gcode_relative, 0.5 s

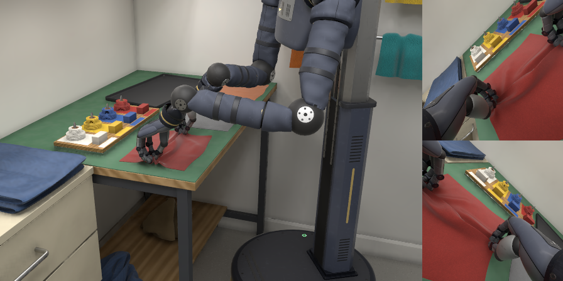R 430 -39 17, 2 -1 -100, 92 -40 2, 0, tips 14 46 121, 16 59 124, 4 59 124, -12 55 122, -27 57 109. L 537 142 16, 1 -1 -100, -79 61 -1, 0, tips 16 -49 120, 23 -58 125, 4 -55 123, -12 -53 122, -27 -55 109. Base. Camera 622 1439 596, -17 -91 -38, -98 19 0

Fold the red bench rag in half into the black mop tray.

T1 G91 G1 X0.1 Y-0.4 Z23.1
T2 G91 G1 X0.2 Y-0.1 Z23.3
T2 M100 (thumb) -0.6 -2.0 -0.8
T2 M100 (index) 0.1 1.2 -0.3
T2 M100 (middle) -0.7 1.2 0.3
T2 M100 (ring) 0.0 1.2 0.0
T2 M100 (little) -0.2 2.4 0.0
